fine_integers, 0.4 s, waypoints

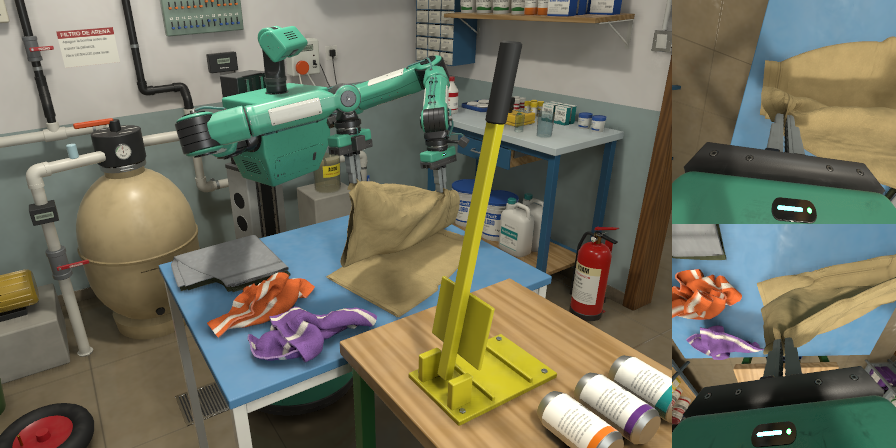R 594 -231 1117, 13 -2 -99, 17 99 0, 5. L 653 104 998, 15 -2 -99, -17 -99 -1, 4. Base. Camera 1472 -1247 1586, -63 67 -41, 74 67 -5
59357,-23064,111670,2551,29939,-155,457,65258,10434,99753,31188,-2647,2299,373,0,0,0

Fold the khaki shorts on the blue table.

59343,-23059,111674,2552,29938,-153,0,65237,10446,99783,31193,-2650,2308,0,1,2,1
